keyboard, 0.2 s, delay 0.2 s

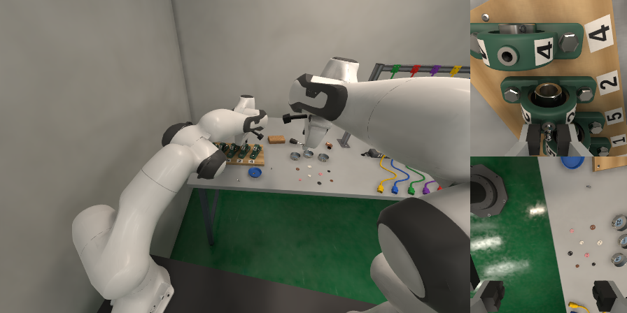R 270 388 578, -10 99 11, 26 -8 96, 80. L 60 626 895, 0 100 0, -45 0 -89, 14. Camera 725, 0 64 77, 100 0 0

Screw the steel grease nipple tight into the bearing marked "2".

L> x8
